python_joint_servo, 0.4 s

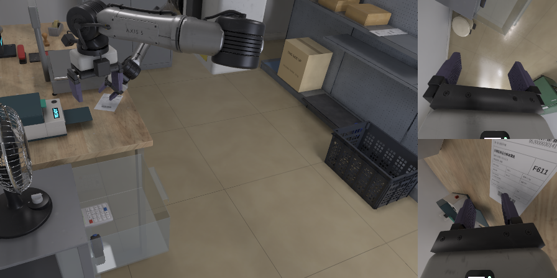R joints -3 60 -47 116 -10 -56 -2, 371 -368 279, 66 -17 -73, -70 19 -69, 52. L joints 129 55 -121 103 111 -87 147, 498 332 714, 0 0 -100, -96 -27 0, 94. Torso joints 564. Base. Camera 598 1116 1169, -38 -69 -61, -91 41 9
right.servo_j([-0.045, 1.053, -0.814, 2.025, -0.178, -0.982, -0.039])
right.gripper.move(0.052)
left.servo_j([2.247, 0.964, -2.115, 1.802, 1.934, -1.519, 2.570])
left.gripper.move(0.094)
torso.move(0.564)
base.move(0.000, 0.000, 0.000)

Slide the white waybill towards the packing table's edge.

right.servo_j([-0.018, 0.993, -0.830, 1.908, -0.178, -0.920, -0.060])
right.gripper.move(0.030)
